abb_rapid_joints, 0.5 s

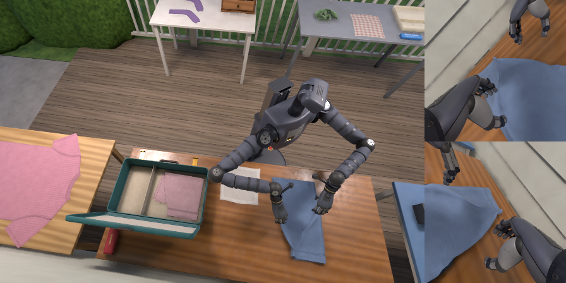R joints 61 83 -63 134 55 -70 59, 447 -320 107, 1 0 -100, 100 -7 1, 58, tips 15 10 124, 21 83 125, 4 83 125, -12 84 122, -28 86 109. L joints 84 16 -85 98 64 -61 35, 515 -100 110, 2 -2 -100, -63 78 -3, 58, tips 15 -10 124, 21 -83 125, 4 -84 125, -12 -84 122, -27 -86 109. Torso joints 575. Base. Camera 441 -757 1392, -41 23 -88, 49 87 0
T_ROB_R: MoveAbsJ [61.2,83.1,-62.8,133.7,55.0,-70.0,59.2], vmax, fine, tool0;
T_ROB_R: g_MoveTo 58.3;
T_ROB_R: Set_thumb [14.8,10.0,123.9];
T_ROB_R: Set_index [20.9,83.5,125.1];
T_ROB_R: Set_middle [4.0,83.1,125.3];
T_ROB_R: Set_ring [-12.4,83.9,121.5];
T_ROB_R: Set_little [-27.8,86.1,109.4];
T_ROB_L: MoveAbsJ [84.1,16.3,-85.4,98.0,63.5,-60.8,35.3], vmax, fine, tool0;
T_ROB_L: g_MoveTo 57.9;
T_ROB_L: Set_thumb [14.9,-10.4,124.3];
T_ROB_L: Set_index [20.9,-83.1,125.2];
T_ROB_L: Set_middle [4.0,-83.5,125.2];
T_ROB_L: Set_ring [-12.5,-83.8,121.8];
T_ROB_L: Set_little [-27.4,-85.8,109.1];
Set_torso [574.7];
Set_base [0.0,0.0,0.0];

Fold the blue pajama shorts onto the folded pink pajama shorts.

T_ROB_R: MoveAbsJ [60.7,67.2,-69.3,139.8,39.0,-93.6,87.9], vmax, fine, tool0;
T_ROB_R: g_MoveTo 58.5;
T_ROB_R: Set_thumb [14.8,9.8,123.9];
T_ROB_R: Set_index [20.9,83.7,125.1];
T_ROB_R: Set_middle [4.0,83.2,125.3];
T_ROB_R: Set_ring [-12.3,84.1,121.5];
T_ROB_R: Set_little [-27.7,86.0,109.4];
T_ROB_L: MoveAbsJ [81.5,16.8,-87.8,90.8,64.4,-54.7,28.4], vmax, fine, tool0;
T_ROB_L: g_MoveTo 58.1;
T_ROB_L: Set_thumb [15.0,-9.8,124.1];
T_ROB_L: Set_index [20.9,-83.0,125.2];
T_ROB_L: Set_middle [3.9,-83.0,125.2];
T_ROB_L: Set_ring [-12.5,-83.6,121.8];
T_ROB_L: Set_little [-28.0,-85.6,109.6];
Set_torso [573.9];
